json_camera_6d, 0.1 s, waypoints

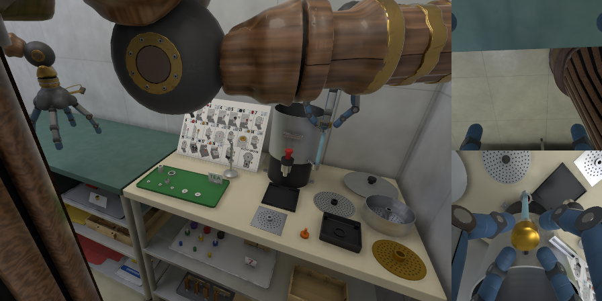R 323 -96 721, -2 89 46, -91 -21 36, 47, tips 0 -33 179, 34 0 180, -2 34 180, -35 1 179. L -620 -68 873, -2 88 47, 94 -14 31, 195, tips 0 110 179, 110 0 179, 0 -110 179, -110 0 179. Base. Camera 548, 2 -89 -46
{"right": {"position": [0.323, -0.096, 0.721], "rotation": [-0.421, 0.413, -0.808, -0.907, -0.212, 0.364], "gripper": 0.047, "thumb": [0.000, -0.033, 0.179], "index": [0.034, 0.000, 0.180], "middle": [-0.002, 0.034, 0.180], "ring": [-0.035, 0.001, 0.179]}, "left": {"position": [-0.620, -0.068, 0.873], "rotation": [-0.337, -0.451, 0.826, 0.941, -0.141, 0.306], "gripper": 0.195, "thumb": [0.000, 0.110, 0.179], "index": [0.110, 0.000, 0.179], "middle": [0.000, -0.110, 0.179], "ring": [-0.110, 0.000, 0.179]}, "base": [0.000, 0.000, 0.000]}

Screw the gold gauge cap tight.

{"right": {"position": [0.325, -0.095, 0.721], "rotation": [-0.423, 0.413, -0.806, -0.906, -0.214, 0.366], "gripper": 0.045, "thumb": [0.000, -0.033, 0.179], "index": [0.032, 0.000, 0.179], "middle": [0.000, 0.032, 0.179], "ring": [-0.032, 0.000, 0.179]}, "left": {"position": [-0.620, -0.068, 0.873], "rotation": [-0.336, -0.452, 0.826, 0.941, -0.141, 0.306], "gripper": 0.195, "thumb": [0.000, 0.110, 0.179], "index": [0.110, 0.000, 0.179], "middle": [0.000, -0.110, 0.179], "ring": [-0.110, 0.000, 0.179]}, "base": [0.000, 0.000, 0.000]}
